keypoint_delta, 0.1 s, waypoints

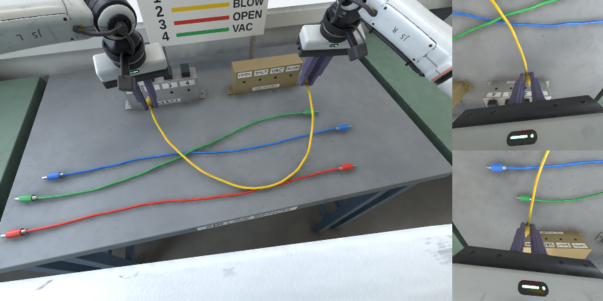R 229 416 505, -1 97 24, -100 1 -6, 15. L -200 416 414, -9 97 22, -94 -1 -35, 15. Base. Head -7 57. Camera 500, 0 84 54, 100 0 0

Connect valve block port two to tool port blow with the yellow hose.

R494513508476500503505500500 L500514514519499511494499496 E500499
